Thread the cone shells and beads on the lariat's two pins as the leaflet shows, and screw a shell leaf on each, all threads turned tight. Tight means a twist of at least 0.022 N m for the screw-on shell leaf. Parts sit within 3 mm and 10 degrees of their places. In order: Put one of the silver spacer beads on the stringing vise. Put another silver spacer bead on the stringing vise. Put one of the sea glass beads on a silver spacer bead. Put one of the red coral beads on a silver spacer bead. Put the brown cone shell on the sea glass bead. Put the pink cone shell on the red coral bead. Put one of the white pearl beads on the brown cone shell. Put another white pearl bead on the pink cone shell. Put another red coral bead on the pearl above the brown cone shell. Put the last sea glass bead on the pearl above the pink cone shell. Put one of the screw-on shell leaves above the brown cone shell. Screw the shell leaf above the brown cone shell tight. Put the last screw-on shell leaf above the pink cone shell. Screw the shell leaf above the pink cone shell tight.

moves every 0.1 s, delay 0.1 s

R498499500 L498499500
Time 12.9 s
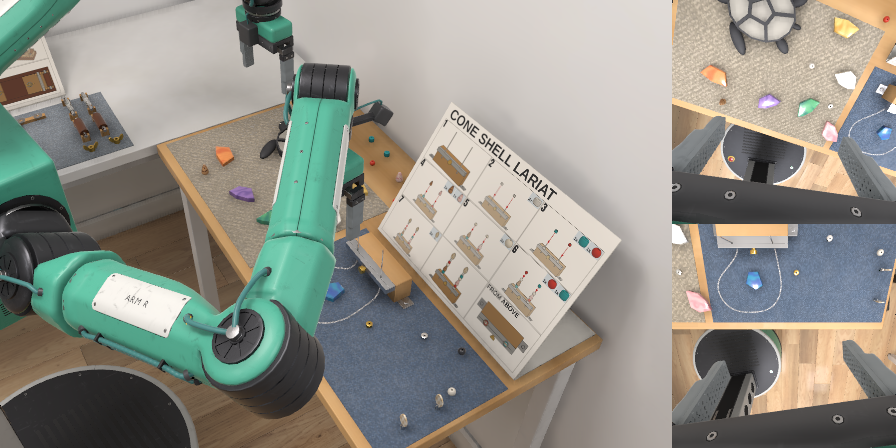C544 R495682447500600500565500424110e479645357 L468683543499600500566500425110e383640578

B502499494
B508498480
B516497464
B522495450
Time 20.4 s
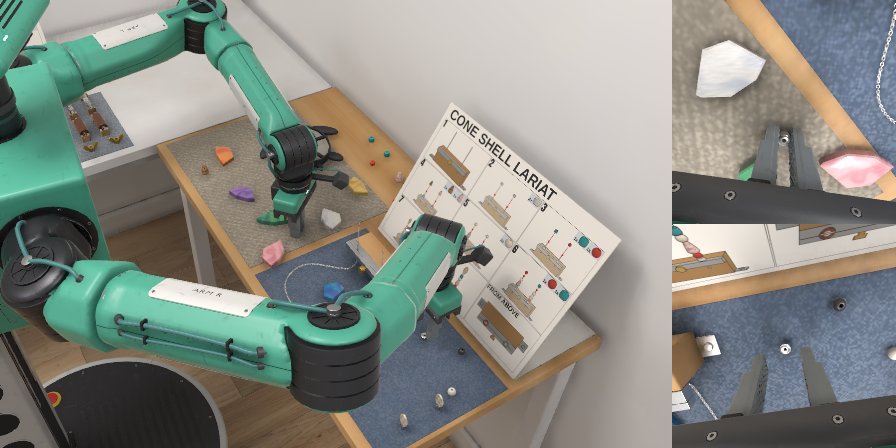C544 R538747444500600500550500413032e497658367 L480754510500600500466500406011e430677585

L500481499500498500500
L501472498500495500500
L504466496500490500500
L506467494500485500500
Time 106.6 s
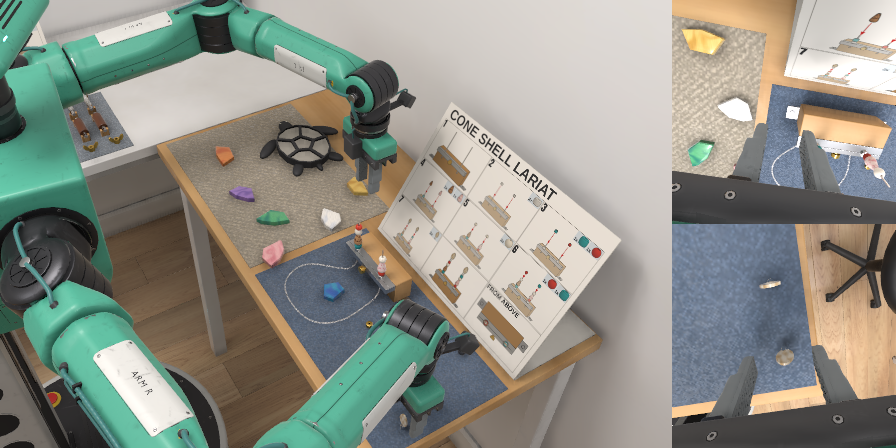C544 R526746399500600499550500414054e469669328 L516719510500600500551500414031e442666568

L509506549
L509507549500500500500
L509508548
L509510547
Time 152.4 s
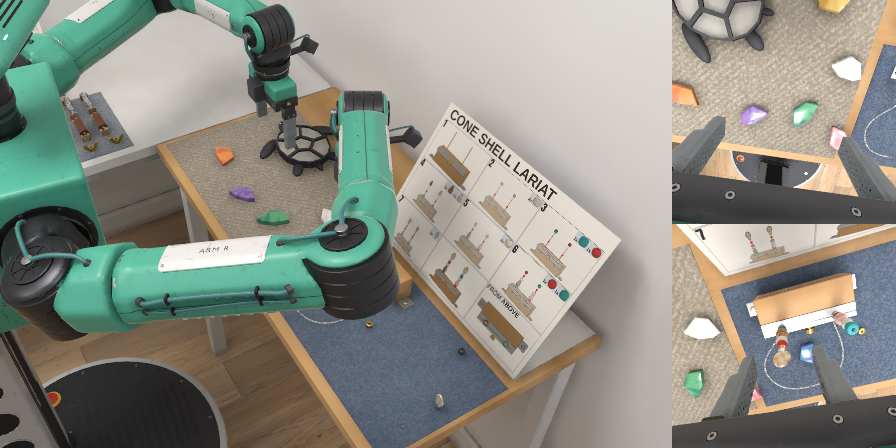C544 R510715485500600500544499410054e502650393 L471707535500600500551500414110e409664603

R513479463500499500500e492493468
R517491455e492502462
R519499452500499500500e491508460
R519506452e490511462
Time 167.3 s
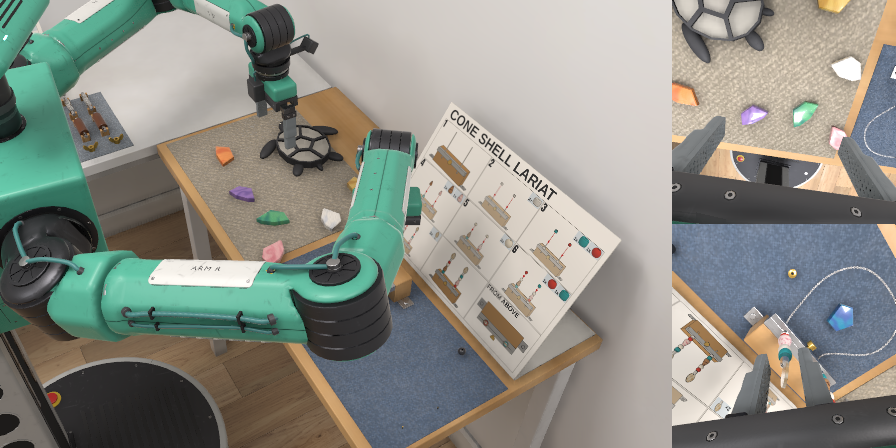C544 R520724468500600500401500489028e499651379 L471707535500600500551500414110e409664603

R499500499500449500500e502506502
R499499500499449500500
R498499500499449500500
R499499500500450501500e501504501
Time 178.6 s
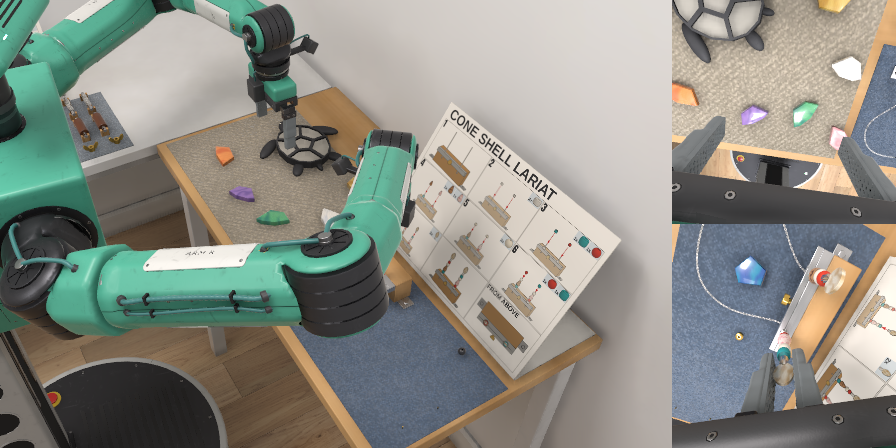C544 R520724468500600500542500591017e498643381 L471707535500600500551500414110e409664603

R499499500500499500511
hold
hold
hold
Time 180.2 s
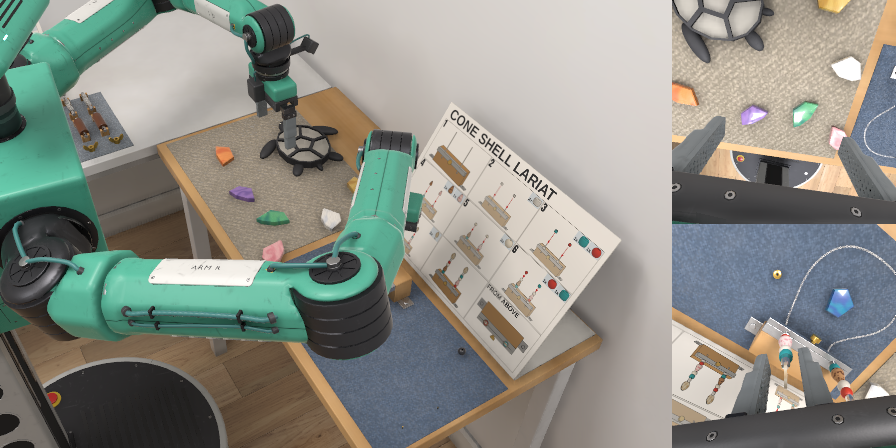C544 R520724468500600499402500518028e499650379 L471707535500600500551500414110e409664603

R498500500500449500500e502507502
R499499500500449500500
R499499500500449500500
R499499500499449500500e502505502
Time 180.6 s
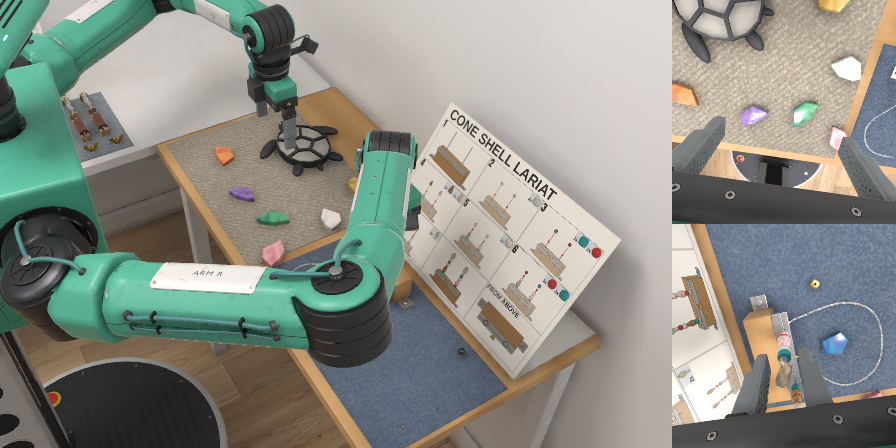C544 R520724468500600500418500443028e500653378 L471707535500600500551500414110e409664603

R499499500499449500500
R499499500500450500500
R499500499500450500500e501505501
R499499499499449500500
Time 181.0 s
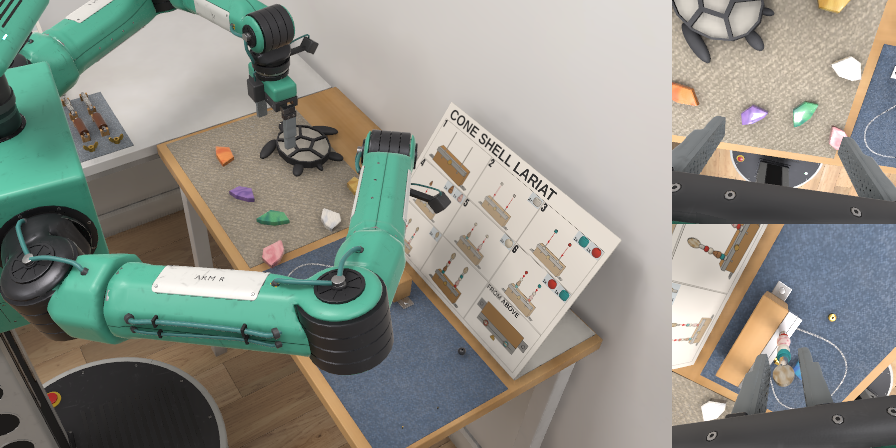C544 R520724468500600500481500402028e500656378 L471707535500600500551500414110e409664603

R499499500499449500500
R499499500500449500500e501504501
R499499500500449500500
R499499500499449500500
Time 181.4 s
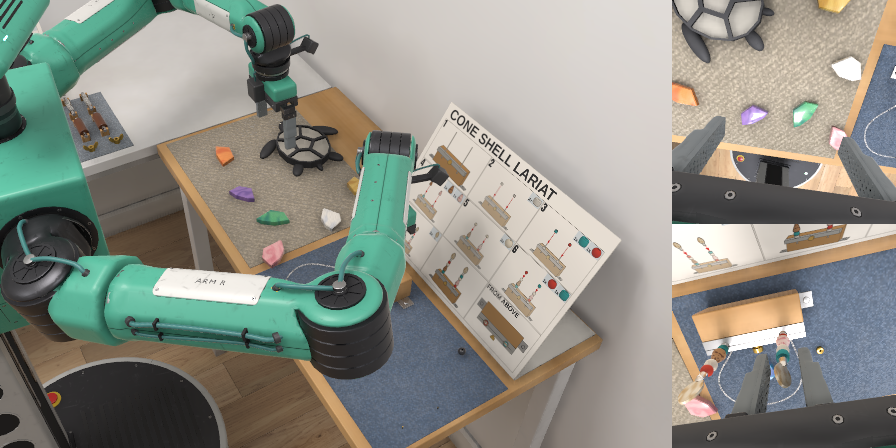C544 R520724468500600500557500418028e500657377 L471707535500600500551500414110e409664603

R499499500499455500500
R499499500500473500500
hold
hold
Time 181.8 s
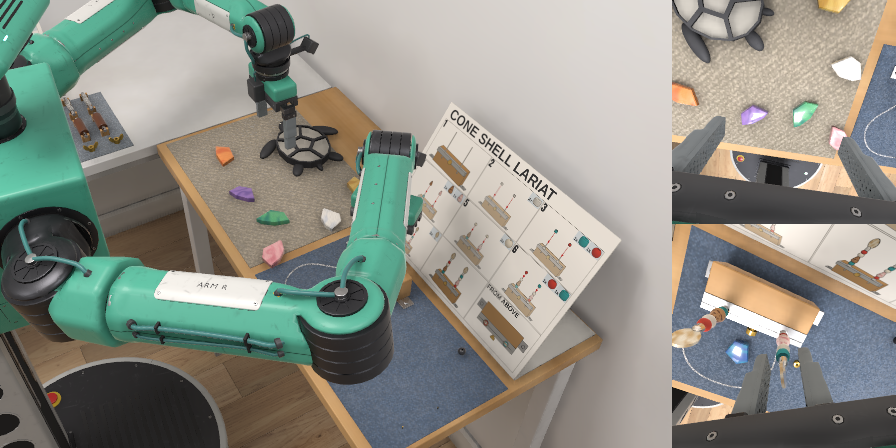C544 R520724468500600500591500458028e501659377 L471707535500600500551500414110e409664603

R499499500500500500472
hold
hold
hold
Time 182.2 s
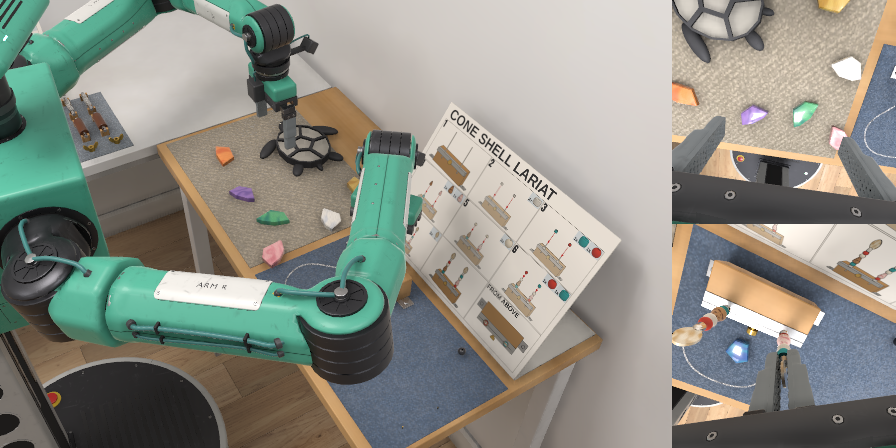C544 R520724468500600500591500458008e501659377 L471707535500600500551500414110e409664603

R499499500500501500500
R499499500500514500500e500496502
R499499499500535500500
R499499499500547500500
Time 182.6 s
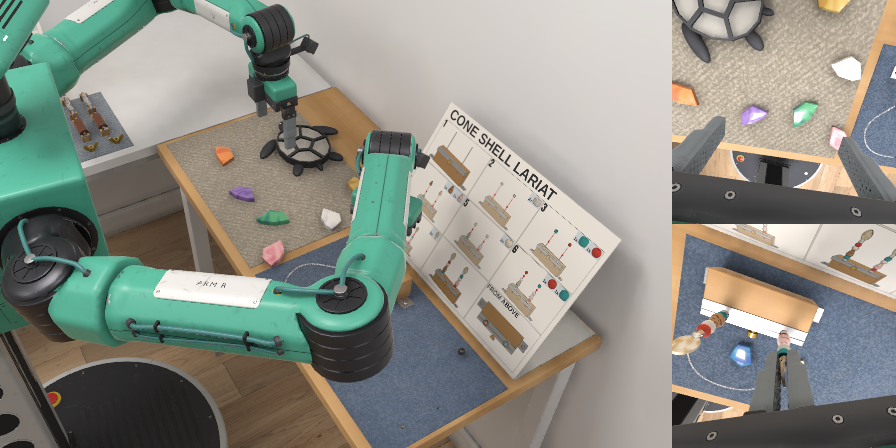C544 R520724468500600500583500444007e501658377 L471707535500600500551500414110e409664603

R499500499500550500500e500496503
R500499499500551500500
R500499499500552500500
R500499499500551500500e500495503
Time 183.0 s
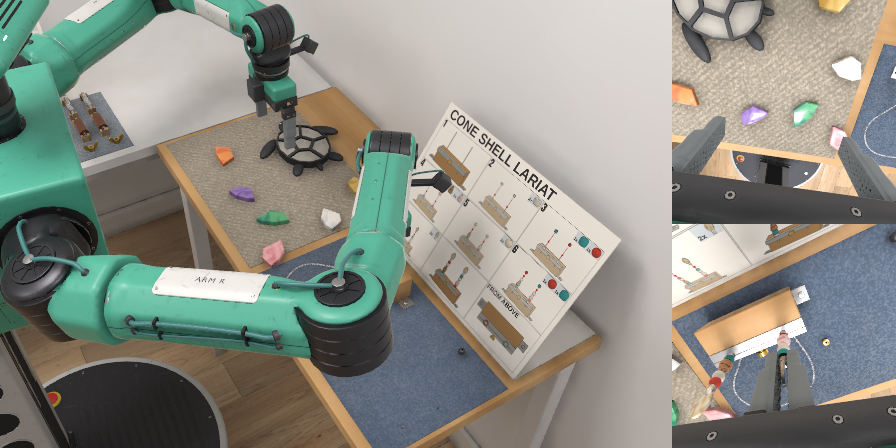C544 R520724468500600500519500402007e500657378 L471707535500600500551500414110e409664603

R500499499500550499500
R500499499500551499500
R500499499501551500500
R500499499501551499500e499493503
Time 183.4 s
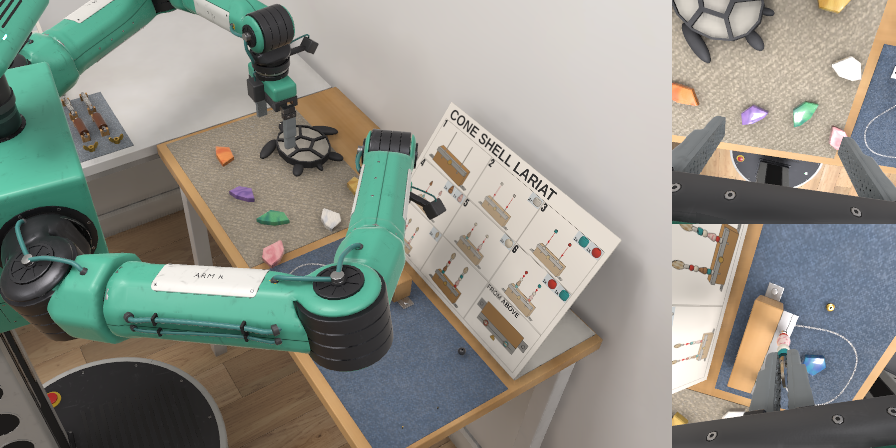C544 R520724468500600500444500417007e500655378 L471707535500600500551500414110e409664603

R500499499500551499500
R500499499500551500500
R500499499500551500500
R499499499500551499500e499493502
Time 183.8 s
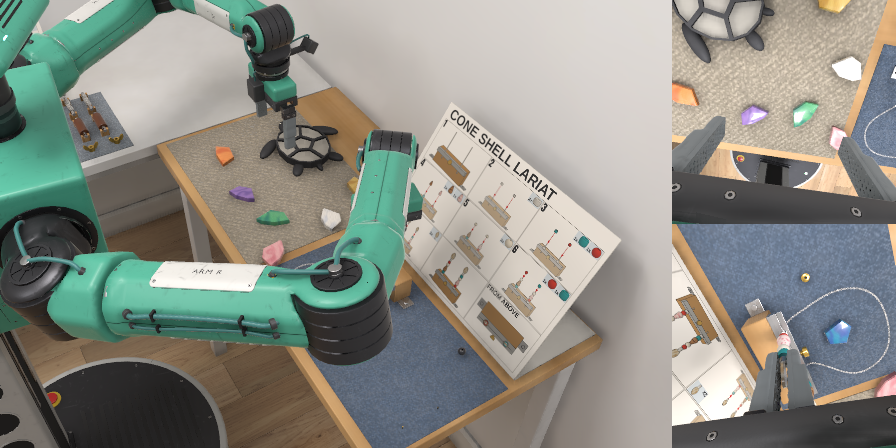C544 R520724468499600500402499481007e500653379 L471707535500600500551500414110e409664603

R499499499500551499500
R499499499500550500500
R499499499500551500500e499493503
R499499499500551499500
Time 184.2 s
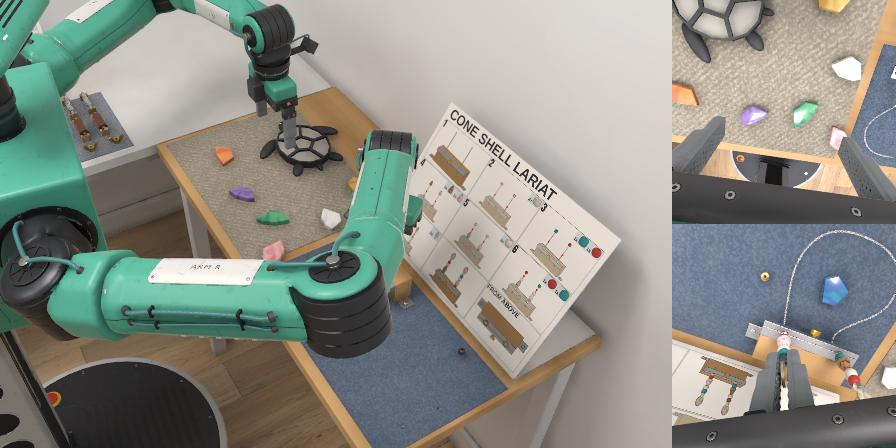C544 R520724468499600500417500555007e499650379 L471707535500600500551500414110e409664603

R499499499500551499500
R499499499500550500500
R499499499500551500500e499492505
R499499499500551499500
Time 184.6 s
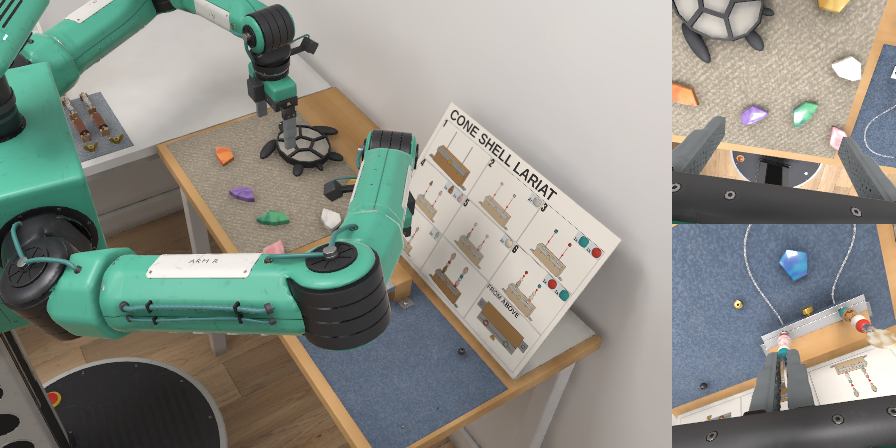C544 R520724468500600500480500598007e499647380 L471707535500600500551500414110e409664603

R499499499500550499500
R499499499500537500500
R499499499500516500500
hold
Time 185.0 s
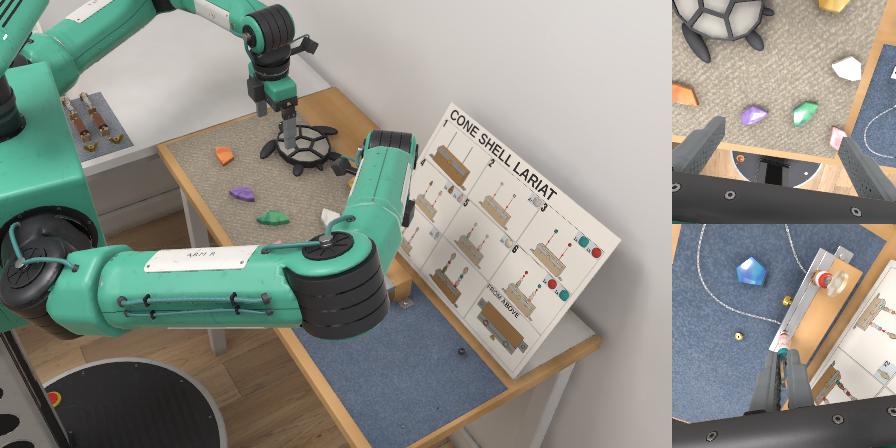C544 R520724468500600500541500591007e498644381 L471707535500600500551500414110e409664603

hold
R499499499500500500521
hold
hold
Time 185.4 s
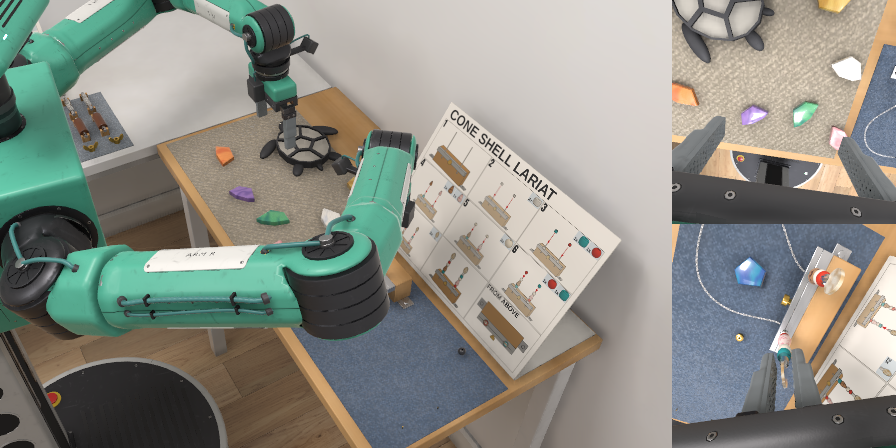C544 R520724468500600500543500591026e498644381 L471707535500600500551500414110e409664603

hold
R499499500500495500500
R499499500500476500500e501502503
R499499500500458500500
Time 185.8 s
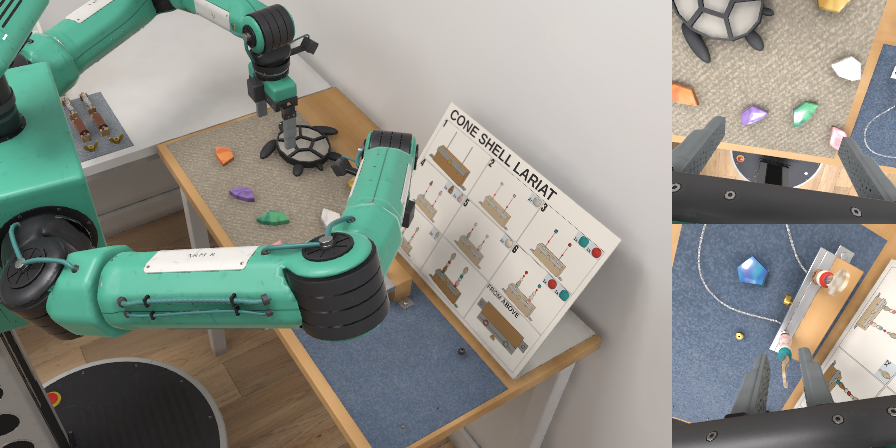C544 R520724468500600500535500594028e498644381 L471707535500600500551500414110e409664603

R499499500500450500500
R499499500500449500500
R499499500500449500500e502506501
R499499500500450500500
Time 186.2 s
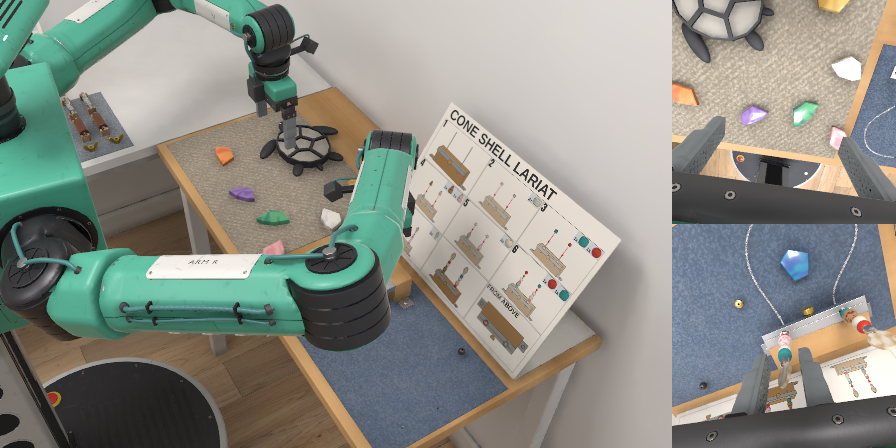C544 R520724468500600500460500592028e499647380 L471707535500600500551500414110e409664603

R499499500500450499500
R499500499500454500500
R499500499499473500500
R499499500500491500500
